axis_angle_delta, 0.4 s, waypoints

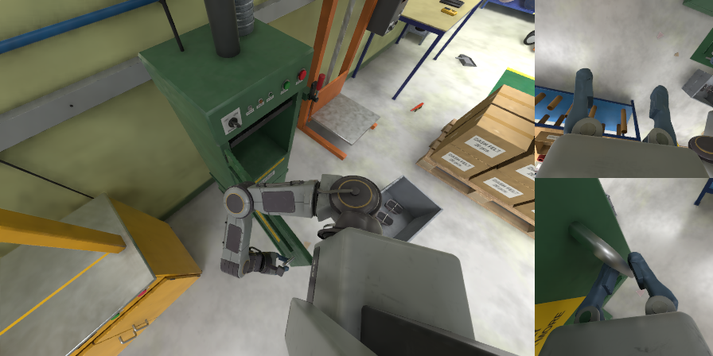R 116 -93 973, -76 -16 -62, -20 98 -1, 11. L 325 384 1416, 15 -7 -99, -50 -87 -1, 72. Base. Head -75 63. Camera 177 -61 1734, 12 -44 -89, -96 -27 0

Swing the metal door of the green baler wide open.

right position: 2.8 2.9 -0.1; rotation: 0.13 -0.06 -0.99 5.0; gripper: 0.0
left position: 0.0 0.0 0.0
base: 0.0 0.0 0.0
